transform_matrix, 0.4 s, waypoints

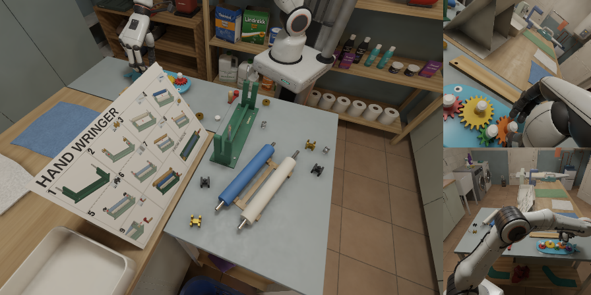R 661 -316 73, 0 0 -100, 93 37 0, 28, tips 21 42 176, 33 91 179, 8 91 178, -14 58 83, -31 58 75. Base. Camera 984 503 593, -40 -43 -81, -73 68 0
matrix: -0.371 0.929 0.000 0.661 0.929 0.371 0.000 -0.316 0.000 0.000 -1.000 0.073; gripper: 0.028; thumb: 0.021 0.042 0.176; index: 0.033 0.091 0.179; middle: 0.008 0.091 0.178; ring: -0.014 0.058 0.083; little: -0.031 0.058 0.075
base: 0.000 0.000 0.000

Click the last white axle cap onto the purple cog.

matrix: -0.370 0.929 0.010 0.652 0.929 0.370 -0.001 -0.268 -0.005 0.008 -1.000 0.113; gripper: 0.027; middle: 0.008 0.092 0.178; ring: -0.014 0.058 0.090; little: -0.030 0.057 0.082
base: 0.000 0.000 0.001
